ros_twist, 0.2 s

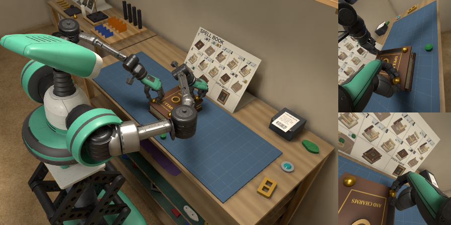R 633 -72 94, 0 0 -100, 97 -23 0, 19, tips 16 30 124, 23 64 124, 6 64 125, -10 42 56, -22 41 51. L 454 50 94, 0 3 -100, -66 75 2, 19, tips 14 -31 124, 24 -65 125, 7 -65 125, -10 -42 56, -22 -42 51. Base. Camera -193 -859 1081, 46 56 -70, 77 -63 0

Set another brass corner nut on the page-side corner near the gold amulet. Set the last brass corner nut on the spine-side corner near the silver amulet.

right_twist: {linear: {x: 0.000, y: 0.000, z: 0.000}, angular: {x: 0.01, y: 0.00, z: -1.40}}
right_gripper: {position: 0.004}
right_thumb: {thumb_x: 0.000, thumb_y: 0.000, thumb_z: 0.000}
right_index: {index_x: 0.000, index_y: 0.000, index_z: 0.000}
right_middle: {middle_x: 0.000, middle_y: 0.000, middle_z: 0.000}
right_ring: {ring_x: 0.000, ring_y: 0.000, ring_z: 0.000}
right_little: {little_x: 0.000, little_y: 0.000, little_z: 0.000}
left_twist: {linear: {x: 0.002, y: -0.003, z: 0.000}, angular: {x: -0.02, y: -0.02, z: -1.40}}
left_gripper: {position: 0.004}
left_thumb: {thumb_x: 0.000, thumb_y: 0.000, thumb_z: 0.000}
left_index: {index_x: 0.000, index_y: 0.000, index_z: 0.000}
left_middle: {middle_x: 0.000, middle_y: 0.000, middle_z: 0.000}
left_ring: {ring_x: 0.000, ring_y: 0.000, ring_z: 0.000}
left_little: {little_x: 0.000, little_y: 0.000, little_z: 0.000}
cmd_vel: {linear: {x: 0.000, y: 0.000}, angular: {z: 0.00}}
